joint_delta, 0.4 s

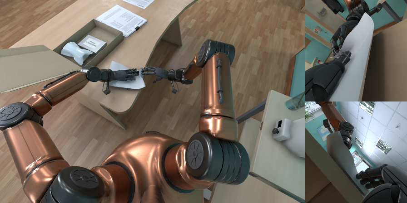R joints 22 73 -10 84 -94 -82 15, 514 -120 731, 32 73 -61, 24 56 79, 81, tips 13 -11 103, 18 89 104, 3 89 105, -10 90 102. L joints 42 85 61 92 -71 33 -39, 520 8 723, 6 -19 -98, -27 94 -20, 25, tips 46 -87 62, 22 -120 82, 4 -129 85, -15 -123 80. Torso joints 33. Camera 40 -17 1401, 43 -12 -90, -26 -97 0

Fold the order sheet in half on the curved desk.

R497498499502501505503500t500500500i500499500m501501501r500500500 L493492495497499508509485t500500500i500500499m500512512r500501501
